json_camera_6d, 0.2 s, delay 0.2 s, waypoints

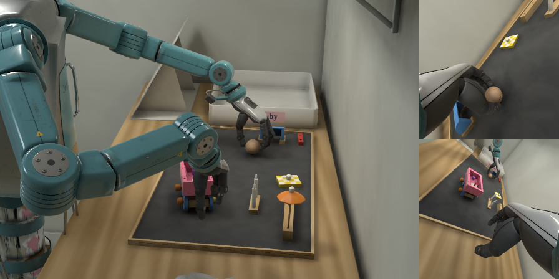R 2 137 1445, -2 93 37, 46 -32 83, 39, tips 15 9 124, 15 84 126, 6 44 74. L 124 12 2003, 0 93 37, -92 -14 36, 44, tips 15 -17 125, 24 -76 126, 7 -76 125. Base. Camera 791, 1 -93 -37
{"right": {"position": [0.002, 0.137, 1.445], "rotation": [-0.889, -0.183, 0.419, 0.457, -0.324, 0.828], "gripper": 0.039, "thumb": [0.015, 0.009, 0.124], "index": [0.015, 0.084, 0.126], "middle": [0.006, 0.044, 0.074]}, "left": {"position": [0.124, 0.012, 2.003], "rotation": [-0.385, 0.341, -0.858, -0.923, -0.145, 0.357], "gripper": 0.044, "thumb": [0.015, -0.017, 0.125], "index": [0.024, -0.076, 0.126], "middle": [0.007, -0.076, 0.125]}, "base": [0.000, 0.000, 0.000]}

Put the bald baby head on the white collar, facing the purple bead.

{"right": {"position": [0.002, 0.137, 1.445], "rotation": [-0.885, -0.177, 0.431, 0.466, -0.323, 0.824], "gripper": 0.040, "thumb": [0.015, 0.009, 0.125], "index": [0.015, 0.084, 0.126], "middle": [0.006, 0.044, 0.075]}, "left": {"position": [0.124, 0.012, 2.003], "rotation": [-0.385, 0.334, -0.861, -0.923, -0.150, 0.355], "gripper": 0.022, "thumb": [0.015, -0.022, 0.125], "index": [0.024, -0.067, 0.126], "middle": [0.007, -0.069, 0.125]}, "base": [0.000, 0.000, 0.000]}
